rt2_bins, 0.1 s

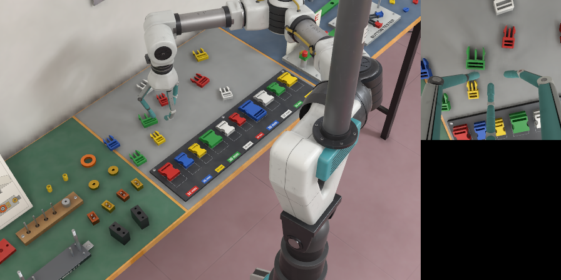R 569 -116 49, 6 -3 -100, -77 -64 -3, 40, tips 0 -34 200, 33 19 199, -6 3 200. Camera -310 765 1362, 41 -51 -76, -79 -61 -1

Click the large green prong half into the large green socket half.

0 132 131 125 128 128 126 197 128 128 128 128 128 128 128 128 128
